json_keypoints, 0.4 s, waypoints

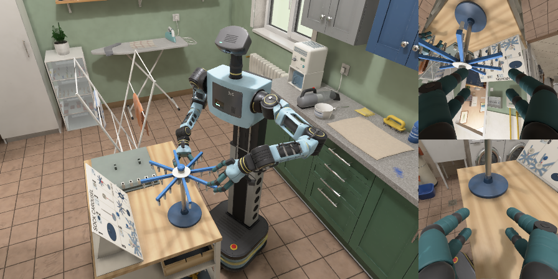R 356 -78 95, 59 63 -51, 73 -68 0, 55, tips 19 -36 131, 19 36 131, -19 37 131, -19 -36 131. L 530 309 379, 31 -67 -67, 88 47 -6, 59, tips 19 38 131, 19 -38 131, -19 -38 131, -19 38 131. Base. Camera 1160 881 1155, -59 -57 -57, -69 73 -1
{"right": {"points": [285.8, -154.2, 155.8, 328.7, -52.8, 94.9, 384.0, -104.1, 95.2], "thumb": [18.6, -35.9, 131.2], "index": [18.6, 35.8, 131.2], "middle": [-18.6, 36.6, 131.2], "ring": [-18.6, -36.4, 131.3]}, "left": {"points": [492.0, 390.3, 459.1, 564.7, 328.1, 376.5, 494.9, 290.7, 381.3], "thumb": [18.5, 37.8, 131.1], "index": [18.6, -37.7, 131.1], "middle": [-18.6, -37.8, 131.3], "ring": [-18.6, 37.8, 130.8]}, "base": [0.0, 0.0, 0.000]}

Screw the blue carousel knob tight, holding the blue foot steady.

{"right": {"points": [285.9, -155.6, 155.3, 328.7, -54.1, 94.6, 384.1, -105.6, 94.8], "thumb": [18.6, -36.0, 131.2], "index": [18.6, 36.0, 131.3], "middle": [-18.6, 36.1, 131.2], "ring": [-18.6, -36.6, 131.2]}, "left": {"points": [492.4, 388.4, 459.5, 564.9, 326.5, 376.5, 494.9, 289.0, 381.4], "thumb": [18.5, 37.9, 130.9], "index": [18.6, -37.6, 131.0], "middle": [-18.6, -37.7, 131.3], "ring": [-18.6, 37.7, 130.9]}, "base": [0.1, 0.0, 0.000]}
